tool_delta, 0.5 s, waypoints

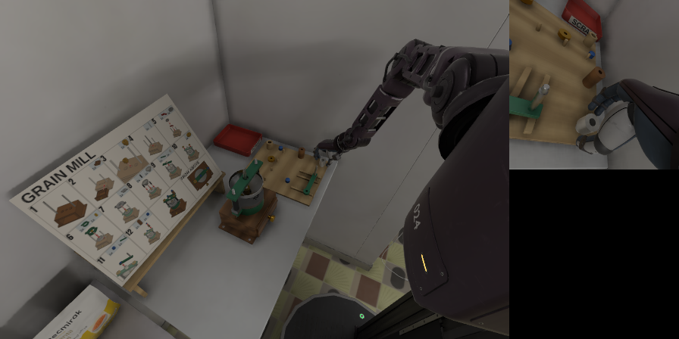R 237 706 674, 0 100 0, -60 0 80, 39, tips 12 14 104, 20 65 105, 5 65 105, -8 34 55, -18 33 49. Base. Camera 742, -3 74 67, 100 4 0

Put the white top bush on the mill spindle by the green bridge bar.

R500500500500500500486t500507500i500491500m500491500r500500500l501499501 B500500500
